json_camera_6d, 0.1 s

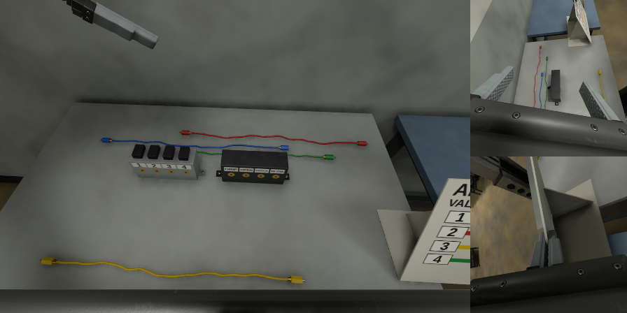R 627 71 463, -60 71 36, 5 -42 91, 3. L -110 -217 326, 80 27 54, -15 96 -25, 110. Base. Head 0 55. Camera 668, 0 -57 -82
{"right": {"position": [0.627, 0.071, 0.463], "rotation": [-0.798, -0.562, -0.218, 0.047, -0.419, 0.907], "gripper": 0.003}, "left": {"position": [-0.110, -0.217, 0.326], "rotation": [0.581, -0.122, -0.805, -0.148, 0.956, -0.252], "gripper": 0.110}, "base": [0.000, 0.000, 0.000], "head": [0.000, 0.959]}

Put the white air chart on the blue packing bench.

{"right": {"position": [0.627, 0.072, 0.463], "rotation": [-0.802, -0.558, -0.213, 0.051, -0.419, 0.906], "gripper": 0.040}, "left": {"position": [-0.110, -0.217, 0.326], "rotation": [0.581, -0.122, -0.805, -0.148, 0.956, -0.252], "gripper": 0.110}, "base": [0.000, 0.000, 0.000], "head": [-0.002, 0.958]}
